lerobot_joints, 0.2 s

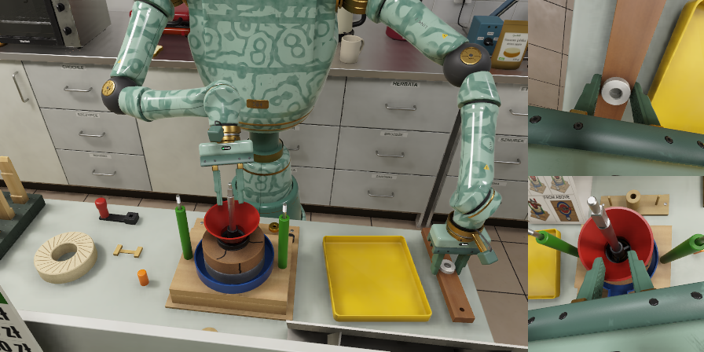R joints 46 19 -70 109 47 -101 90, 465 -16 217, 60 15 -79, 25 -97 0, 33. L joints 66 50 -108 54 114 -57 24, 453 476 44, 1 0 -100, 9 -100 0, 40. Torso joints 466. Base. Camera 1104 135 790, -78 -10 -62, -12 99 0
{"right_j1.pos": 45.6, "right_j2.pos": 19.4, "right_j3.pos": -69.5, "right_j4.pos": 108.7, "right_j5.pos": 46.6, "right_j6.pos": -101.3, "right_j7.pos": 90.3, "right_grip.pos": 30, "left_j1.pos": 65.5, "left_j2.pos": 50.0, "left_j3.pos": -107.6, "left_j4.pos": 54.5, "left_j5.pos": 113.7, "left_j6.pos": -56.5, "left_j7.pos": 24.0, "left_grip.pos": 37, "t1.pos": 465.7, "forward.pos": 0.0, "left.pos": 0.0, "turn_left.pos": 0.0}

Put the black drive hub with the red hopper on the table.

{"right_j1.pos": 45.6, "right_j2.pos": 19.4, "right_j3.pos": -69.6, "right_j4.pos": 108.8, "right_j5.pos": 46.5, "right_j6.pos": -101.3, "right_j7.pos": 90.3, "right_grip.pos": 30, "left_j1.pos": 62.2, "left_j2.pos": 47.0, "left_j3.pos": -106.0, "left_j4.pos": 48.8, "left_j5.pos": 114.9, "left_j6.pos": -55.0, "left_j7.pos": 20.2, "left_grip.pos": 28, "t1.pos": 465.7, "forward.pos": 0.0, "left.pos": 0.0, "turn_left.pos": 0.0}
